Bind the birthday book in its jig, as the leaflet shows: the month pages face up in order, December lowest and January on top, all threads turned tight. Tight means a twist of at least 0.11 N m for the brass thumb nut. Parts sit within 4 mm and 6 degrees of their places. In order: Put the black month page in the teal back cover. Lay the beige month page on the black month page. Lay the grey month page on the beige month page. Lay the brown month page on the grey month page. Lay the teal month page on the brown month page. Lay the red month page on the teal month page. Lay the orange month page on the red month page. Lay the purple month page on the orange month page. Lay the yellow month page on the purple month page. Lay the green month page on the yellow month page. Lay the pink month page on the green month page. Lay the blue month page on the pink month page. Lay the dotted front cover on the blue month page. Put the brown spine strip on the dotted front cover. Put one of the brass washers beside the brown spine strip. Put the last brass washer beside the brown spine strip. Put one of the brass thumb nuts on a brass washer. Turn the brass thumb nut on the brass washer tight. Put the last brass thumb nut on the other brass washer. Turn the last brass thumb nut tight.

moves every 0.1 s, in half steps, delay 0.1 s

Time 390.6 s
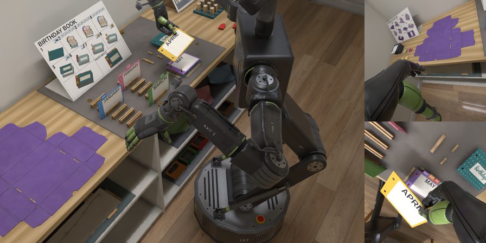C547 R492756629578532445476595521000t517544624i520555626m505552625r488548620l473550609e535714662 L472725439500600500600500497096t515512623i521394624m504394625r487393622l472396602e554709400

R525598543489502480500
R520572531492502485500
R512538516t497528485r500496498
hold
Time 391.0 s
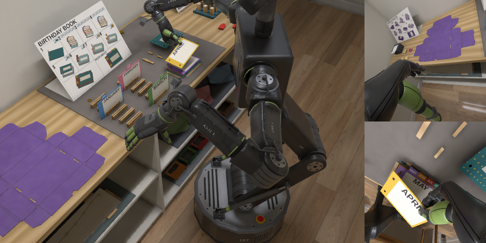C547 R496775638580515442491599513000t517544624i520555626m505552625r488548620l473550609e532720660 L471726440500600500600500497096t515512623i521394624m504394625r487393622l472396602e554709400

hold
hold
hold
Rt496528485m500492496r501495498
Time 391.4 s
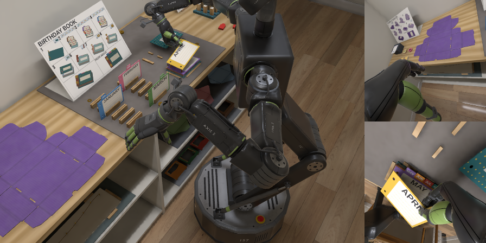C547 R496775638580516442490599514000t517544624i520555626m505552625r487547620l473550609e532720660 L472725439500600500600500497096t515512623i521394624m504394625r487393622l472396602e554709400

R501498498
hold
R501498498
Rt495528485r502495497
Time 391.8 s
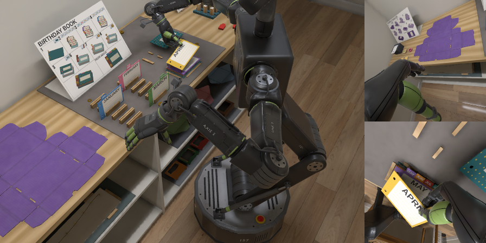C547 R496775638580516442490599514000t517544624i520555626m505551625r487546620l473550609e532720660 L472725439500600500600500497096t515512623i521394624m504394625r487393622l472396602e554709400

hold
hold
R502504501494498505500
R502508501490494507500m500493496r500497498
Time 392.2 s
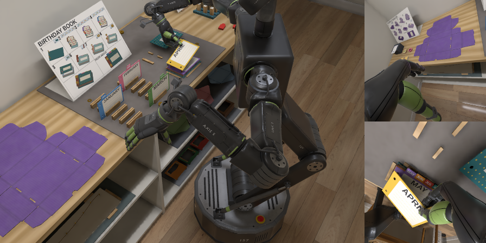C547 R496776638580516443489599512000t517544624i520555626m505551625r489546620l473550609e532720660 L472725439500600500600500497096t515512623i521394624m504394625r487393622l472396602e554709400

R502510501487494509500
R502510501486494511500
R502510501488496511500
R502510501489496509500t494528485r501495497
